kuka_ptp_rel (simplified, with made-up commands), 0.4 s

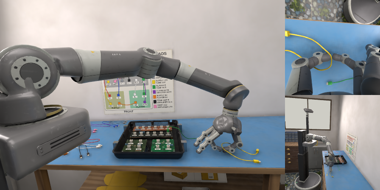R joints 14 86 -56 55 -88 -89 32, 610 -387 16, -7 16 -98, -36 91 17, 2, tips 0 -16 157, 30 107 170, 0 9 159, -30 107 170. Torso joints 892. Base. Camera -128 -424 437, 85 50 -19, 49 -87 -8

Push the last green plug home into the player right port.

PTP_REL {A1 1.03, A2 0.39, A3 0.08, A4 -1.91, A5 -0.17, A6 -0.62, A7 0.98}
GRIP(42.2)
SET_thumb({thumb_x 0.0, thumb_y -9.6, thumb_z 1.9})
SET_index({index_x 0.0, index_y 9.2, index_z -6.7})
SET_middle({middle_x 0.0, middle_y 11.6, middle_z 0.4})
SET_ring({ring_x 0.0, ring_y 9.3, ring_z -6.6})
